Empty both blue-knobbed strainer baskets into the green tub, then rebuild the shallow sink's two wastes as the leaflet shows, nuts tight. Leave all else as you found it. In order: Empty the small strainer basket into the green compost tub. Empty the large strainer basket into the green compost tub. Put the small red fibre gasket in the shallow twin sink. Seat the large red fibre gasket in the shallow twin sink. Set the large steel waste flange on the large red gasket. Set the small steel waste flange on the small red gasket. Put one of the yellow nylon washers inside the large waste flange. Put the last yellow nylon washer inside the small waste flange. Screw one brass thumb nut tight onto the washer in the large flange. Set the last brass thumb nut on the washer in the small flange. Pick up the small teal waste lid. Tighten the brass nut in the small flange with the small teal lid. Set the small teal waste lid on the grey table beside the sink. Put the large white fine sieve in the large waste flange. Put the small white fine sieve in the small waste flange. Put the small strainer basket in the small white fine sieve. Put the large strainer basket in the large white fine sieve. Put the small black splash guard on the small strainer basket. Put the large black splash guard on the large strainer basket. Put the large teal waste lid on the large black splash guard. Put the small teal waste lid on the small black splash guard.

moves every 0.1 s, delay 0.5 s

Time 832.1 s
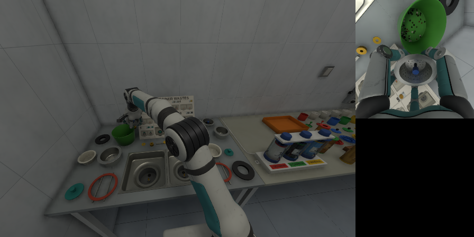C535 R428617410472591531497467594063t500462646i533490647m523532646r476533646l466489647e507557309

R554506500496502496500
R554506500496503496500
R554507500496503497500
R554507501496503497500
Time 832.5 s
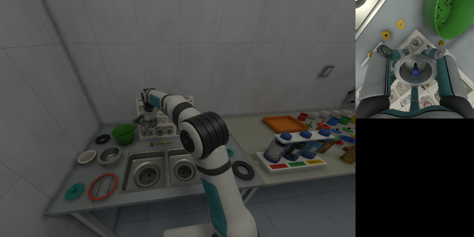C535 R452621410477594527500473596063t500462646i533490647m523532646r476533646l466489647e516550306

R553507501496503496500
R553506501495503496500
R554506500495503497500
R554507501496502497500
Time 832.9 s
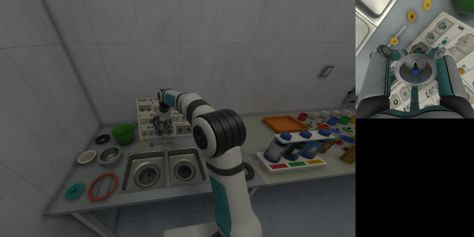C535 R476625410483596521502479598063t500462646i533490647m523532646r476533646l466489647e524547304

R554507500496502496500
R554507500496503496500
R554507501496503496500
R554507501496503497500
